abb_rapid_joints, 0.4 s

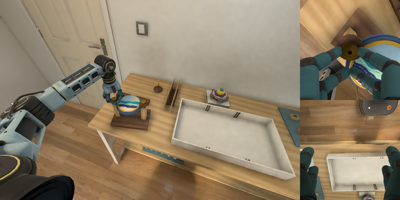R joints -31 83 61 131 -74 115 129, 308 -360 370, 0 0 -100, 0 100 0, 112, tips 19 -66 131, 19 66 131, -19 66 131, -19 -66 131. L joints 53 55 -48 83 -112 97 -19, 519 375 179, 0 0 -100, 79 -62 0, 20, tips 18 18 130, 19 -18 131, -19 -6 127, -19 6 127. Torso joints 779. Base. Head 20 46. Camera 129 28 681, 65 24 -72, 34 -94 0
T_ROB_R: MoveAbsJ [-31.5,83.4,60.6,130.8,-74.5,115.4,129.3], vmax, fine, tool0;
T_ROB_R: g_MoveTo 111.7;
T_ROB_R: Set_thumb [18.6,-65.8,131.2];
T_ROB_R: Set_index [18.6,65.7,131.2];
T_ROB_R: Set_middle [-18.6,65.7,131.2];
T_ROB_R: Set_ring [-18.6,-65.7,131.2];
T_ROB_L: MoveAbsJ [52.6,54.6,-47.9,82.6,-112.1,96.6,-19.1], vmax, fine, tool0;
T_ROB_L: g_MoveTo 20.2;
T_ROB_L: Set_thumb [18.5,18.0,130.5];
T_ROB_L: Set_index [18.6,-18.4,131.0];
T_ROB_L: Set_middle [-18.6,-6.1,126.7];
T_ROB_L: Set_ring [-18.6,6.1,126.8];
Set_torso [779.1];
Set_base [0.0,0.0,0.0];
Set_head [20.0,45.7];

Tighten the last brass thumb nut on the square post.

T_ROB_L: MoveAbsJ [55.0,58.5,-52.5,82.6,-108.3,94.1,-83.5], vmax, fine, tool0;
T_ROB_L: g_MoveTo 5.7;
T_ROB_L: Set_thumb [18.4,5.6,126.3];
T_ROB_L: Set_index [18.6,1.6,122.6];
T_ROB_L: Set_middle [-18.6,-0.5,123.5];
T_ROB_L: Set_ring [-18.6,0.6,123.7];
Set_base [-0.1,0.1,0.0];
Set_head [19.9,45.8];
